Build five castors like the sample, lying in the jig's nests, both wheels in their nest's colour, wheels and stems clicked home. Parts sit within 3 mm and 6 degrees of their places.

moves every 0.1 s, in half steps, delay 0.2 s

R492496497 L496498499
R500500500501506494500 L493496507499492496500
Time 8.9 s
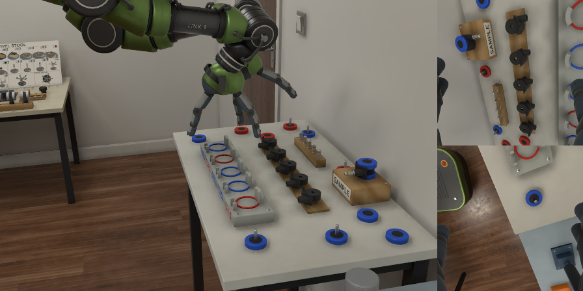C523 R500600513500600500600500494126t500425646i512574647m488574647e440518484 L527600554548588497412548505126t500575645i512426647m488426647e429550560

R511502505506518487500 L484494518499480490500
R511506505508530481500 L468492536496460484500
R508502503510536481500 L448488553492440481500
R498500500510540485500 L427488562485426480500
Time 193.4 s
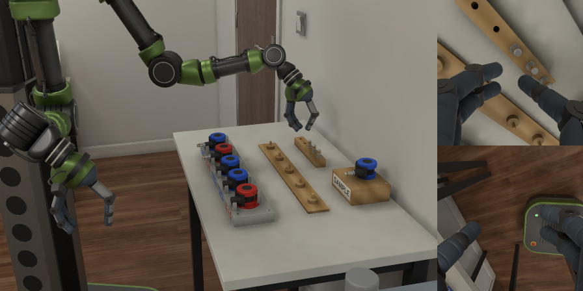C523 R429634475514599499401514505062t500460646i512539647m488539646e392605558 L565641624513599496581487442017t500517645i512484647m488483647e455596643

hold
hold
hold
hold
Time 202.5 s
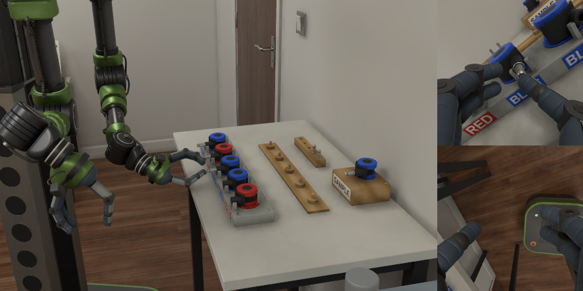C523 R428634475514599499401514505062t500460646i512539647m488539646e392605558 L483652577599503514508571430016t500517646i512484646m488484647e407607659

L528504517
L528504517
hold
hold
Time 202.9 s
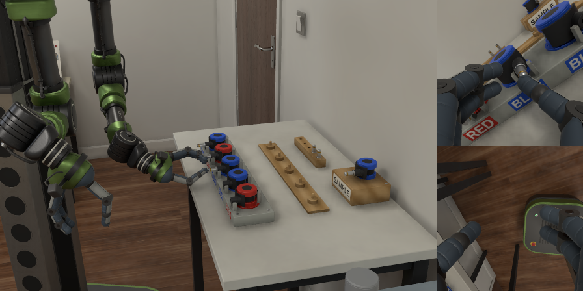C523 R427634474514599499401514505062t500460646i512539647m488539646e392605558 L484651577599503512506570429016t500516644i512484646m488484647e406607660

Lt500502502
Lt500502503
L522502513t500503504
L507500511
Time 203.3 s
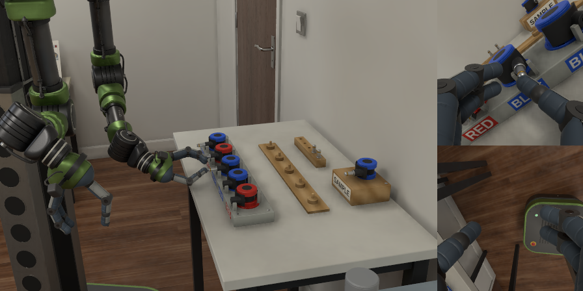C523 R427634474514599499401514505062t500460646i512539647m488539646e392605558 L484651577599504512506570429015t500515643i512484646m488484647e405606661

L491498509t500504504
L472490504498492500500
L460480499494490503500
L467464498489488505500t500499499
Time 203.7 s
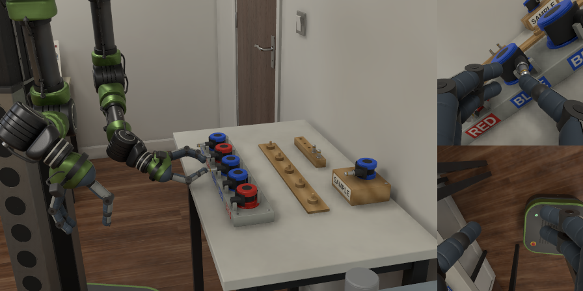C523 R428634475514599499401514505062t500460646i512539647m488539646e392605558 L483651578599504513507570429018t500519647i512484646m488484647e406606661

L495452505483486508500t500498498
L543450519476480515500
L585454534466474520500
L615462546455466528500
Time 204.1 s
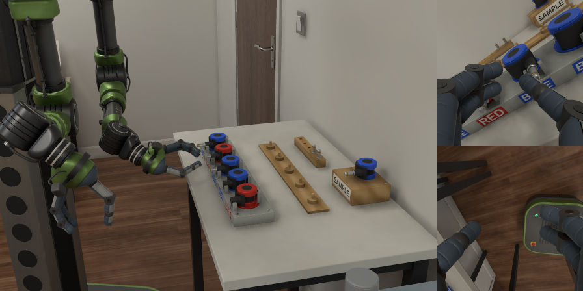C523 R429634475514599499401514505062t500460646i512539647m488539646e392605558 L480645579598509520509565424017t500518646i512484646m488484647e407606662

L628470552447460531500
L628478552442456536500
L624484553438454536500
L617486550436454538500
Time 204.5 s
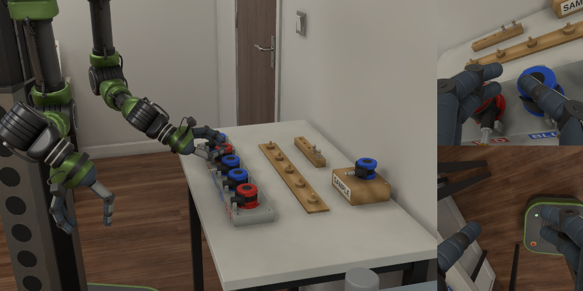C523 R428634475514599499401514505062t500460646i512539647m488539646e392605558 L500639587588534534517544412017t500517646i512484646m488484647e404607658

L615488548436452538500
L613490548436452538500
L613494550436452538500
L618494554436452538500
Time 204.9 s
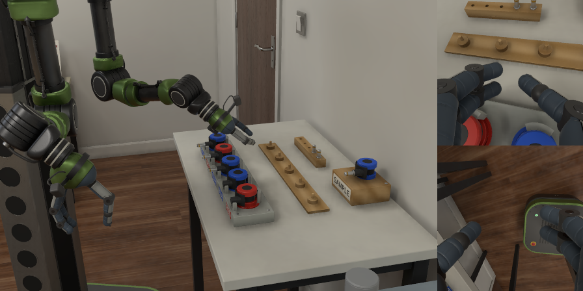C523 R428634475514599499401514505062t500460646i512539647m488539646e392605558 L521638595564567537537515408017t500517646i512484646m488484647e410608646

L622496557438454538500
L628496558442456536500
L631500560446458533500
L629508560451464528500
